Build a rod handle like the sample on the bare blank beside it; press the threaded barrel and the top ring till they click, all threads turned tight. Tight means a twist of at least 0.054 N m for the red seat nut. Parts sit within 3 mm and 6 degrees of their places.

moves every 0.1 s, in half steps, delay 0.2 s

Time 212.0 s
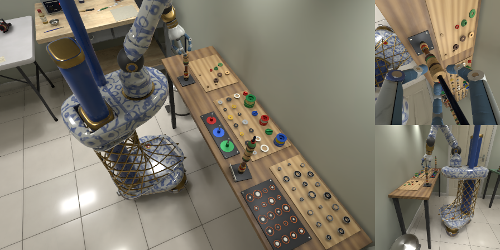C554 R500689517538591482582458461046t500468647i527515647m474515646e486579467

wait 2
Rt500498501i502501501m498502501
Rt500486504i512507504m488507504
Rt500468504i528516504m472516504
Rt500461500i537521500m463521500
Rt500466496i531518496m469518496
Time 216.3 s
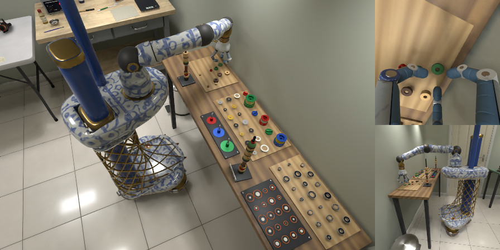C554 R558731550500600500597500526040t500472633i524514632m476514632e522643482

R499530502
R499538502
R500534500
R500528500
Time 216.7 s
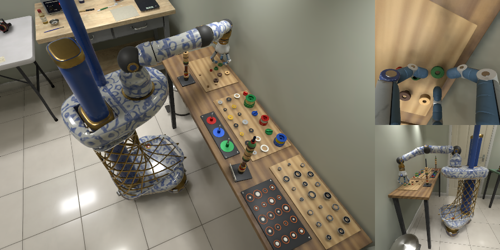C554 R558735550499600500597500526040t500472633i524514632m476514632e521645483

R500520500
hold
R500504500t500501500
Ri500500501
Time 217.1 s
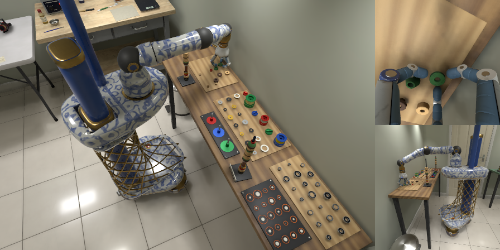C554 R558740550500600500597500526040t500472633i524514632m476514632e521648484

hold
Rt500503500i498499501m502499501
R500498500t500508500i493496501m507497501
R500494500t500505500i495497500m505497500e502500496
Rt500501499i497498498m503499498e502502496
Rt500502498i496498497m504498497
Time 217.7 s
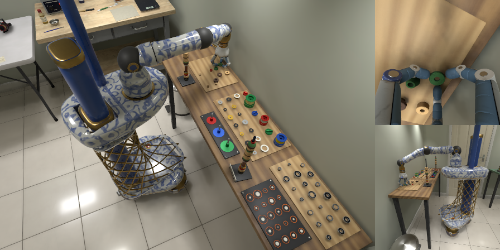C554 R558740550500600500597500526031t500477633i521512633m479512633e521648484

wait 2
Rt500498501i501501501m499501501
Rt500501500i498499500m502499500
R500498500
R501486498t500503499i496498499m503498499
R498470499m503498499
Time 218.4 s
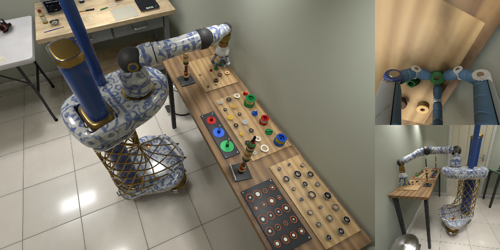C554 R558739550500600500597500526025t500478631i517510631m482510631e521648484

R495452497
R488440494500504500500
R476428485500508500500m504498498e506442467
R464418479499512502500e504434462
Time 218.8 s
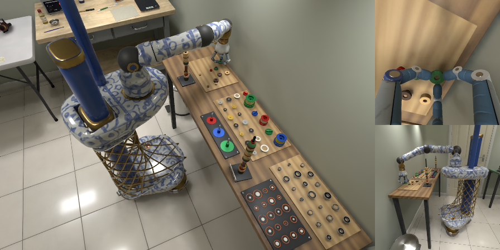C554 R557732550500600500597500525025t500479632i517510632m482510632e522644482

R451412472499516502500e499424454
R442410469499520502500e492416451
R439410466499522502500e485416451
R438412463499524502500e478418455
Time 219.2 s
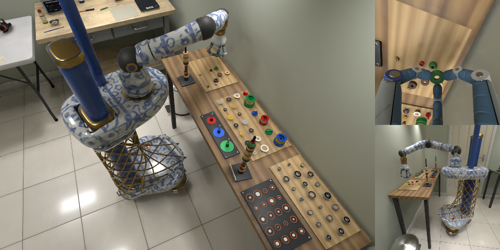C554 R550717546500600500598500517025t500479632i517510632m483510632e522629474

R438414463499524502500e473422457
R435412464499524502500e468424458
R437412465498524504500e462426460
R437410465498526504500e457428462
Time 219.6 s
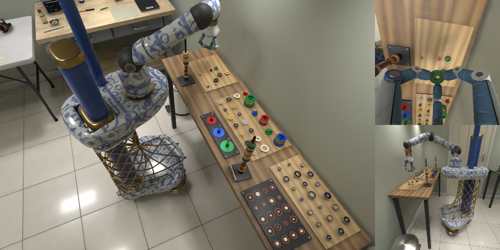C554 R536696538501600501600499499025t500479632i517510632m483510632e518611464

R439410466499524502500e452432462
R441410467499524502500e447436463
R438410468498524504500e442438465
R438412468498522504500e437440465
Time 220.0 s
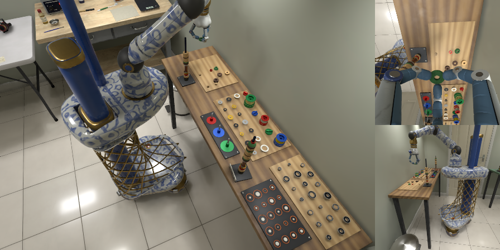C554 R524680532501600501599499483025t500479632i517510632m483510632e508595454

R441416467499522502500e435446464
R443422466499520502500e433454465
R448440466499518502500e439464466
R457460466499514502500
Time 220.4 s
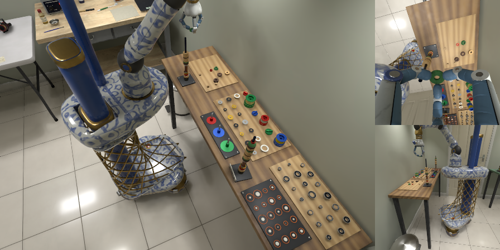C554 R510660524501600500594499465025t500479632i517510632m483510632e495582446

R476490472
R492514480
R501520489499500502500
R501512494
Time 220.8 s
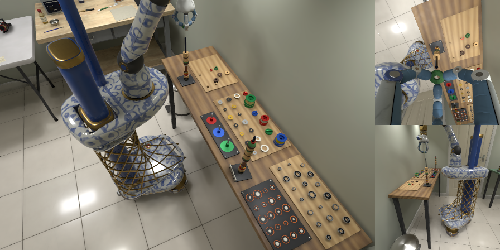C554 R502654517501600500591500458025t500479632i517510632m483510632e484576440

R500506496
hold
R500500500
hold
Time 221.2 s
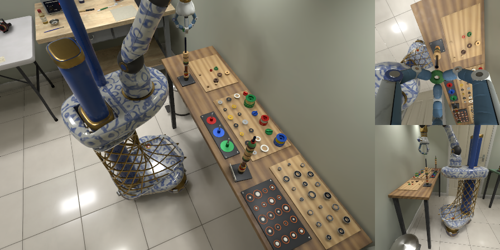C554 R502657516500600500591500458025t500479632i517510632m483510632e484577439

R500502500
R500516500
R499530502
R501536503
R499534502t500502500i496497498e515506506
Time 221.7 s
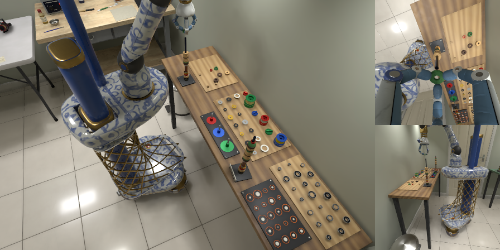C554 R502659516500600500591500458025t500479632i517510632m483510632e484577439

R500524500
R500516500
R500512500
R500510500
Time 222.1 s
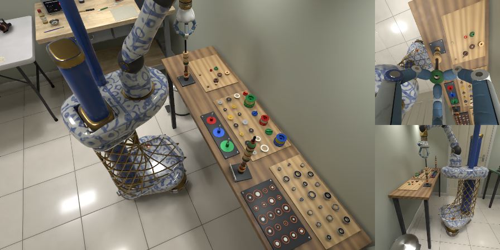C554 R502665516500600500591500458025t500478633i517509632m483510631e487578440

R501506498
hold
hold
hold
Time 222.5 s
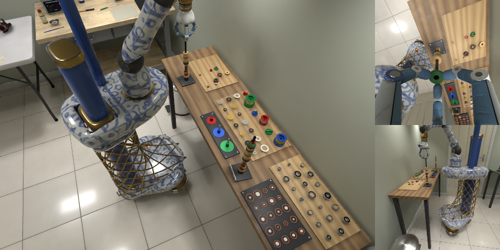C554 R502667516500600500591500458025t500478633i517509632m483510632e487578441

R496510503499500497500
R494520503497500494500
R490524506496500491500
R487522507495500488500m504496498
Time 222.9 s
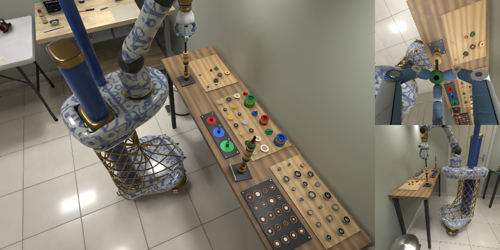C554 R502669516501600499591499458025t500478633i517509632m483511632e487578441

R486520506492500485500t500502499i497498498m504497498
R486520506491500482500
R487518507492500480500t500501499m505496497
R489518503492500480500e484494535
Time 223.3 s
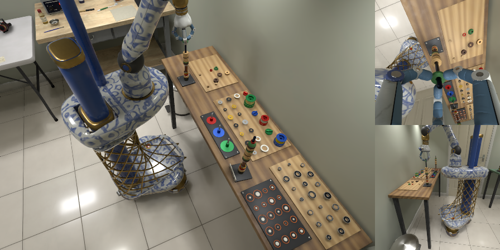C554 R501673517511599494590488458026t500481632i518511633m481512633e484576447

R491520504492500480500i495496497
R491524504491500479500
R492526503490500477500
R494530503490500477500
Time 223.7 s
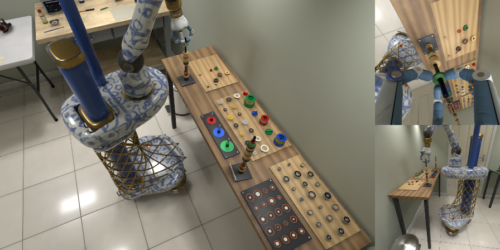C554 R500677517523597489588475459027t500481631i519512633m480513634e481574454

R494538503491500482500
R494546503494500490500
R493540501
R493530501499498497500
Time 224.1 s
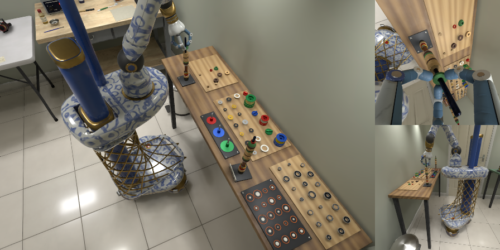C554 R501684517538591482582458461028t500481631i519512633m480513634e481576464

R495516502
hold
hold
hold
